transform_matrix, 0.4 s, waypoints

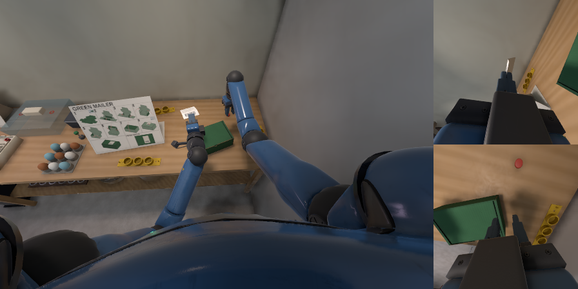R 695 -181 179, 5 2 -100, 27 -96 0, 30. L 576 35 302, 99 5 -10, -10 -2 -99, 0. Base. Camera 99 -11 809, 52 -8 -85, -15 -99 0
right matrix: 0.961 0.272 0.049 0.695 0.271 -0.962 0.018 -0.181 0.052 -0.004 -0.999 0.179; gripper: 0.030
left matrix: 0.057 -0.099 0.993 0.576 -0.998 -0.025 0.054 0.035 0.019 -0.995 -0.101 0.302; gripper: 0.000
base: 0.000 0.000 0.000

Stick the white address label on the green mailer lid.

right matrix: 0.959 0.278 0.049 0.694 0.277 -0.961 0.018 -0.180 0.052 -0.004 -0.999 0.179
left matrix: 0.068 -0.097 0.993 0.573 -0.998 -0.025 0.066 -0.061 0.019 -0.995 -0.099 0.180
